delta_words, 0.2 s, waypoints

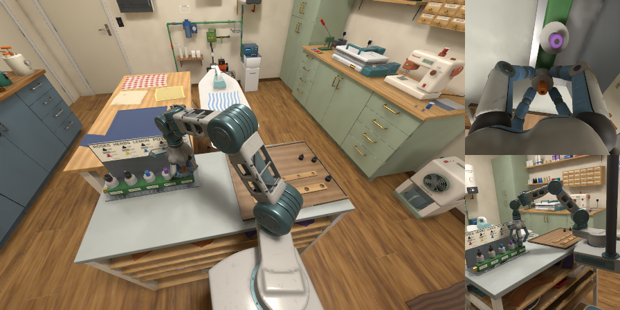R -220 606 498, 0 100 0, 36 0 93, 44, tips 0 -31 157, 32 0 157, 0 31 157, -32 0 157. Base. Head -13 46. Camera 705, 0 72 70, 100 0 0

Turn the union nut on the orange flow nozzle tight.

R up 1 ccw 29 open 3t500498501i501500500m500502501r499500500 B500500500
